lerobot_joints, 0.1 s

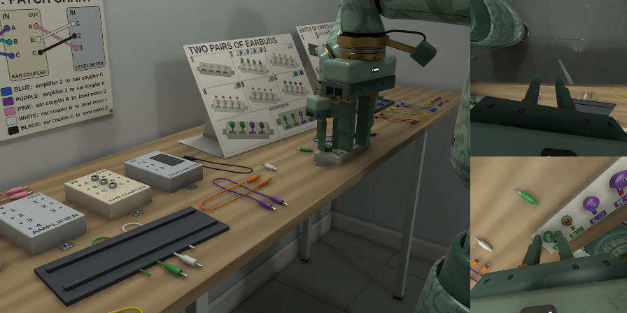R joints 105 2 -118 92 116 -72 152, 426 30 41, -2 1 -100, -70 -72 0, 29. L joints 83 101 -68 132 133 -113 -138, 308 426 189, -1 0 -100, 45 89 0, 29. Torso joints 288. Base. Camera 211 1090 405, 38 -86 -35, -92 -40 0
{"right_j1.pos": 104.8, "right_j2.pos": 2.0, "right_j3.pos": -117.9, "right_j4.pos": 92.5, "right_j5.pos": 116.0, "right_j6.pos": -72.4, "right_j7.pos": 151.8, "right_grip.pos": 27, "left_j1.pos": 82.8, "left_j2.pos": 100.9, "left_j3.pos": -68.4, "left_j4.pos": 132.2, "left_j5.pos": 133.1, "left_j6.pos": -113.0, "left_j7.pos": -137.9, "left_grip.pos": 27, "t1.pos": 287.6, "forward.pos": 0.0, "left.pos": 0.0, "turn_left.pos": 0.0}

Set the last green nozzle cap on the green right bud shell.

{"right_j1.pos": 107.2, "right_j2.pos": 3.2, "right_j3.pos": -116.8, "right_j4.pos": 94.7, "right_j5.pos": 117.7, "right_j6.pos": -73.7, "right_j7.pos": 151.1, "right_grip.pos": 29, "left_j1.pos": 82.8, "left_j2.pos": 101.0, "left_j3.pos": -68.4, "left_j4.pos": 132.3, "left_j5.pos": 133.1, "left_j6.pos": -113.0, "left_j7.pos": -137.9, "left_grip.pos": 27, "t1.pos": 287.6, "forward.pos": 0.0, "left.pos": 0.0, "turn_left.pos": 0.0}
